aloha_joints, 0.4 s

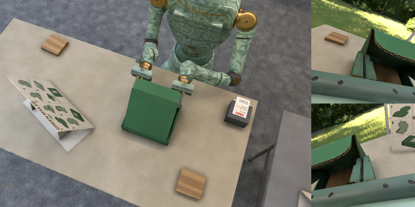R joints 31 4 -16 122 3 -72 45, 636 -180 923, 98 -4 -20, -6 -99 -9, 4. L joints 58 13 -59 110 7 -102 99, 636 56 918, 97 8 -22, 10 -99 8, 3. Torso joints 195. Base. Camera 1183 128 2140, -39 -13 -91, -36 93 1
[1.017, 0.235, -1.031, 1.916, 0.117, -1.789, 1.730, 0.03, 0.542, 0.063, -0.285, 2.128, 0.055, -1.265, 0.781, 0.04, 0.195, 0.000, 0.000, 0.000]

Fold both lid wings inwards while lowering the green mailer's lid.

[0.909, 0.297, -1.124, 1.920, -0.008, -1.708, 1.846, 0.04, 0.364, 0.130, -0.300, 2.129, -0.035, -1.061, 0.827, 0.05, 0.195, 0.000, 0.000, 0.000]
